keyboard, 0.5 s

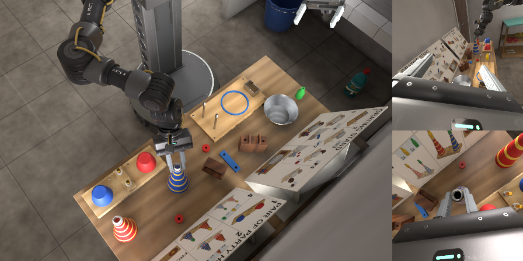R -30 1032 374, 13 86 -50, -96 0 -27, 28. L 407 853 811, -48 14 -86, -76 43 49, 110. Camera 1190, 3 90 44, 100 -3 0

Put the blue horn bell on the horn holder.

R> a1 r18 w1 x3
